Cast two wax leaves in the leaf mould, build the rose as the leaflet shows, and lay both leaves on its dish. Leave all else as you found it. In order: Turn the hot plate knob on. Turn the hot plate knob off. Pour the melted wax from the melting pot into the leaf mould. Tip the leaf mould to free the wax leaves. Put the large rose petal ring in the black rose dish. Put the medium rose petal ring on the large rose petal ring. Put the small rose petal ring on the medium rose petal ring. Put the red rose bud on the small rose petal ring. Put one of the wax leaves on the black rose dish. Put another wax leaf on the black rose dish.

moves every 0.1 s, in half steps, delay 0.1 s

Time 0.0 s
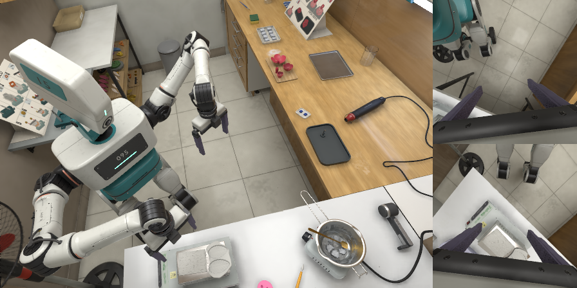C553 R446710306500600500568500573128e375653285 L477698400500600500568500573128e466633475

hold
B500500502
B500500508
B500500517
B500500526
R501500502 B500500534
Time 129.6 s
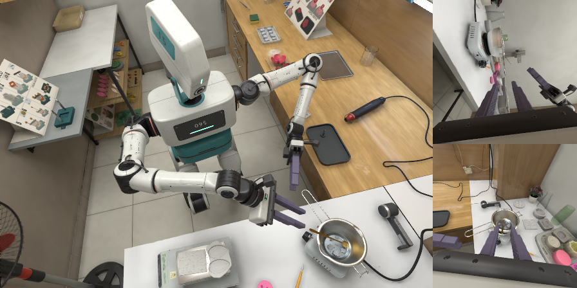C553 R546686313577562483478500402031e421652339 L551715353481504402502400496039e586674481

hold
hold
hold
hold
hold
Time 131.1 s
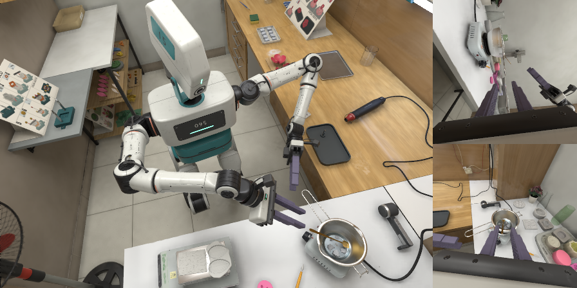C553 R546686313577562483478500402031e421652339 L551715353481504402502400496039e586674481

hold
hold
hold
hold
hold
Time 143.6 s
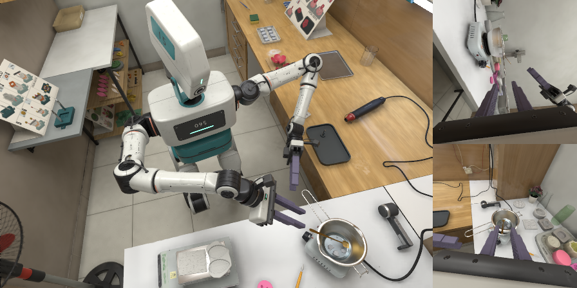C553 R546686313577562483478500402031e421652339 L551715353481504402502400496039e586674481

hold
hold
hold
hold
hold
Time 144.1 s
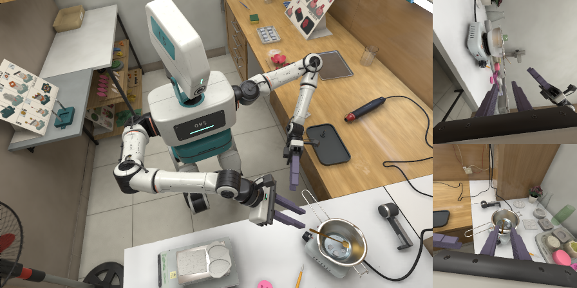C553 R546686313577562483478500402031e421652339 L551715353481504402502400496039e586674481

hold
hold
hold
hold
hold
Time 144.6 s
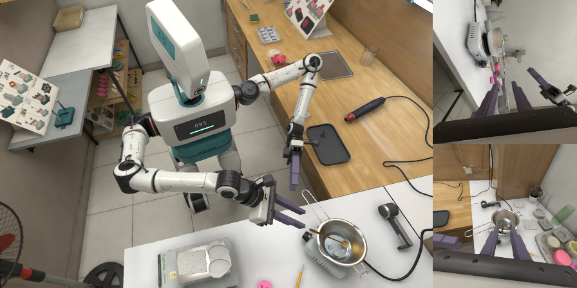C553 R546686313577562483478500402031e421652339 L551715353481504402502400496039e586674481

hold
hold
hold
hold
hold
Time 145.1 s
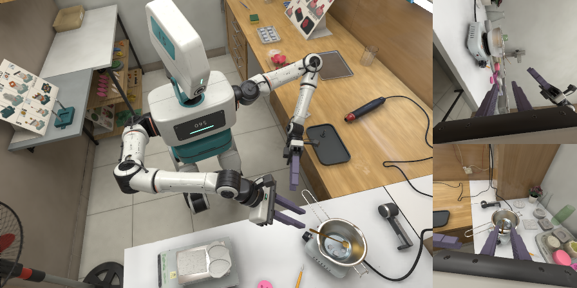C553 R546686313577562483478500402031e421652339 L551715353481504402502400496039e586674481

hold
hold
hold
hold
hold
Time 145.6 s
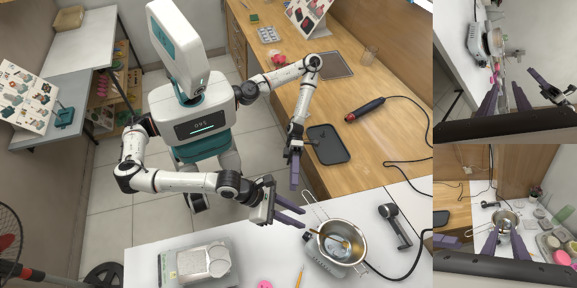C553 R546686313577562483478500402031e421652339 L551715353481504402502400496039e586674481

hold
hold
hold
hold
hold
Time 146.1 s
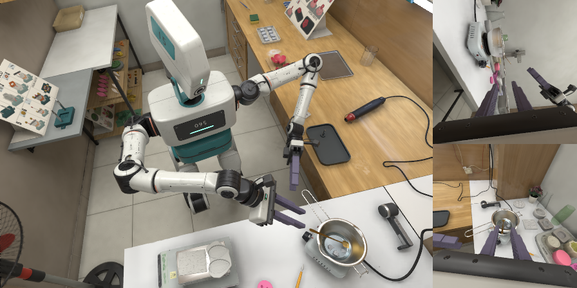C553 R546686313577562483478500402031e421652339 L551715353481504402502400496039e586674481

hold
hold
hold
hold
hold
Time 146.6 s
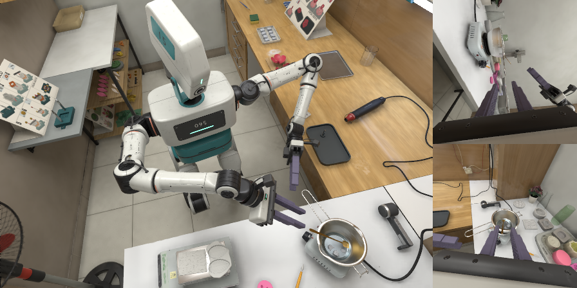C553 R546686313577562483478500402031e421652339 L551715353481504402502400496039e586674481

hold
hold
hold
hold
hold
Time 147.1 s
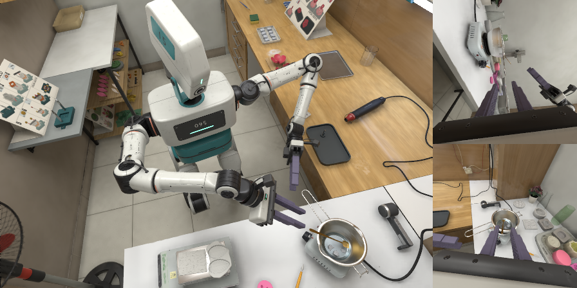C553 R546686313577562483478500402031e421652339 L551715353481504402502400496039e586674481

hold
hold
hold
hold
hold
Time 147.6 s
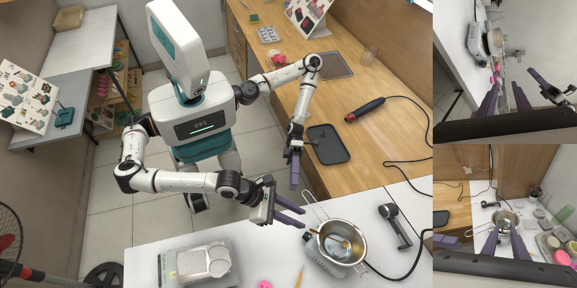C553 R546686313577562483478500402031e421652339 L551715353481504402502400496039e586674481

hold
hold
hold
hold
hold
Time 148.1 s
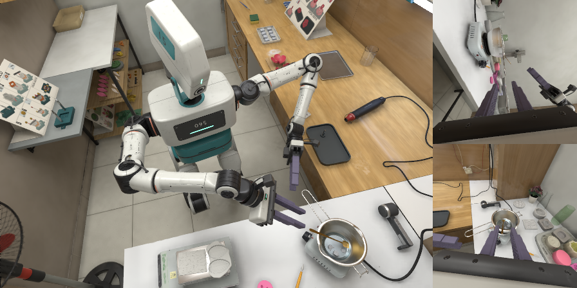C553 R546686313577562483478500402031e421652339 L551715353481504402502400496039e586674481

hold
hold
hold
hold
hold
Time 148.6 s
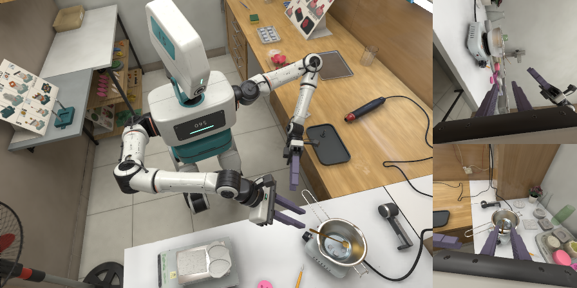C553 R546686313577562483478500402031e421652339 L551715353481504402502400496039e586674481

hold
hold
hold
hold
hold
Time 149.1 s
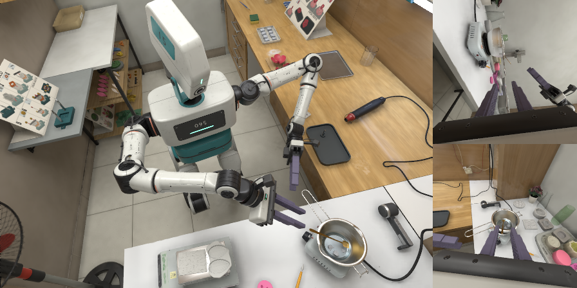C553 R546686313577562483478500402031e421652339 L551715353481504402502400496039e586674481

hold
hold
hold
hold
hold
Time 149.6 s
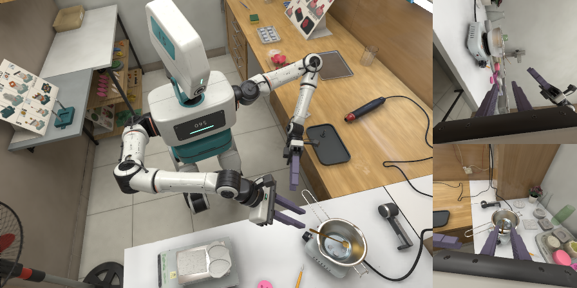C553 R546686313577562483478500402031e421652339 L551715353481504402502400496039e586674481

hold
hold
hold
hold
hold
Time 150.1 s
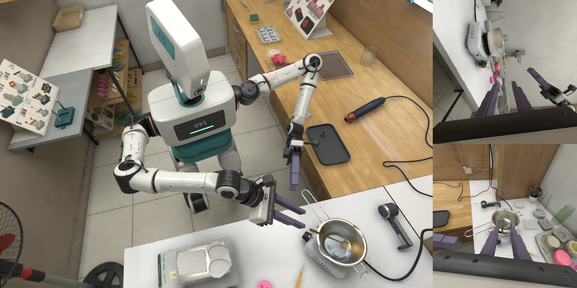C553 R546686313577562483478500402031e421652339 L551715353481504402502400496039e586674481

hold
hold
hold
hold
hold
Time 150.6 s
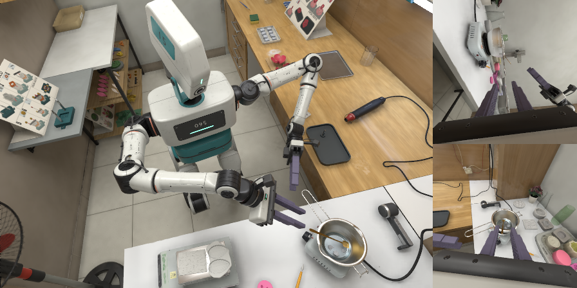C553 R546686313577562483478500402031e421652339 L551715353481504402502400496039e586674481

hold
hold
hold
hold
hold
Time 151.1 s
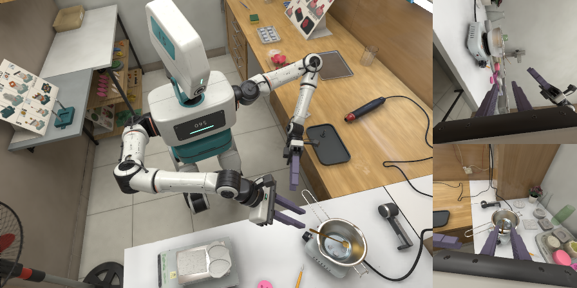C553 R546686313577562483478500402031e421652339 L551715353481504402502400496039e586674481

hold
hold
hold
hold
hold
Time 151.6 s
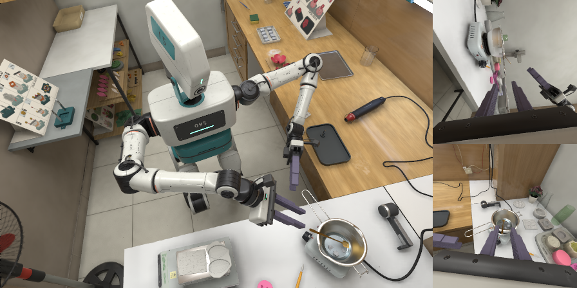C553 R546686313577562483478500402031e421652339 L551715353481504402502400496039e586674481

hold
hold
hold
hold
hold
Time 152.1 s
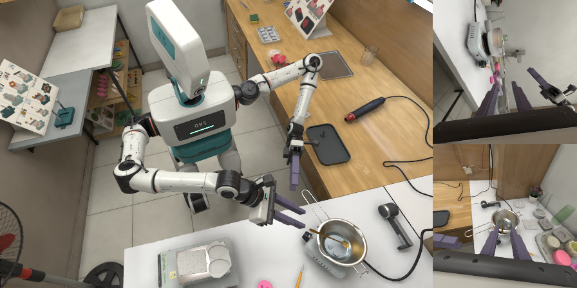C553 R546686313577562483478500402031e421652339 L551715353481504402502400496039e586674481

hold
hold
hold
hold
hold
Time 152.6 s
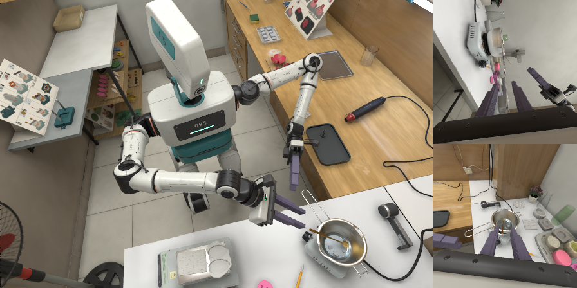C553 R546686313577562483478500402031e421652339 L551715353481504402502400496039e586674481

hold
hold
hold
hold
hold
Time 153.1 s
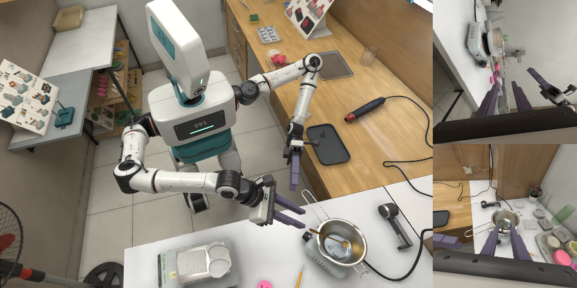C553 R546686313577562483478500402031e421652339 L551715353481504402502400496039e586674481

hold
hold
hold
hold
hold
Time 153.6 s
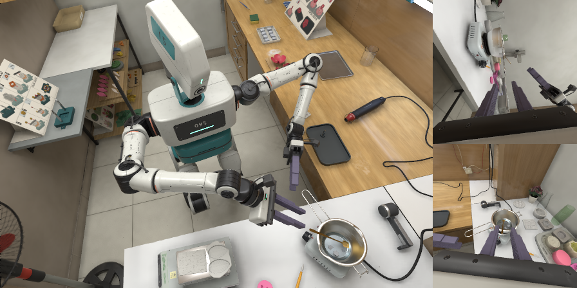C553 R546686313577562483478500402031e421652339 L551715353481504402502400496039e586674481

hold
hold
hold
hold
hold
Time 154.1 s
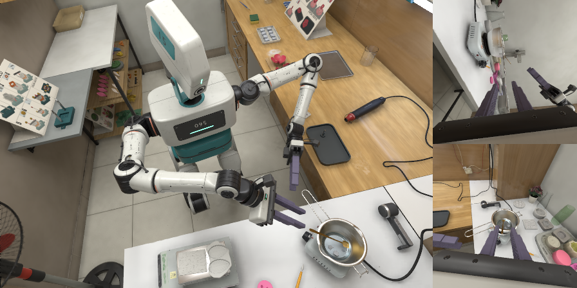C553 R546686313577562483478500402031e421652339 L551715353481504402502400496039e586674481

hold
hold
hold
hold
hold
